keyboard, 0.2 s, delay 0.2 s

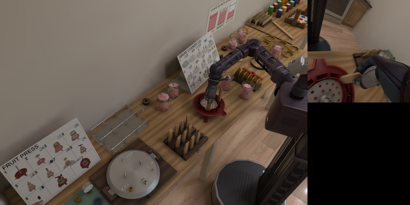R 347 1174 1091, -7 99 13, -20 11 -97, 4, tips 11 30 105, 19 47 105, 5 47 106, -8 34 51, -18 34 46. Base. Camera 1331, 0 74 68, 100 0 0

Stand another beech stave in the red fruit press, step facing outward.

> x1 thumb -1 -7 2 index 0 3 1 middle 0 4 1
